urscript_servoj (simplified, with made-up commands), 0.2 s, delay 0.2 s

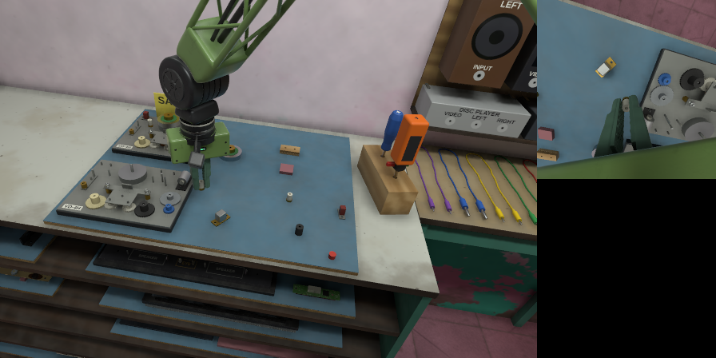R joints -12 47 95 0 39 29, 898 171 69, 0 0 -100, 29 96 0, 11. Torso joints 620. Base. Camera 386 444 556, 58 -52 -62, -62 -78 8
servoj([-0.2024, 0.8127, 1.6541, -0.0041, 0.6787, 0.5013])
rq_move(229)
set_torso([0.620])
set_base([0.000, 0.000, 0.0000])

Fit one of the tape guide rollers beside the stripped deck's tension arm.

servoj([-0.2416, 0.9199, 1.3792, -0.0031, 0.8421, 0.2004])
rq_move(255)
set_base([0.000, 0.000, 0.0001])
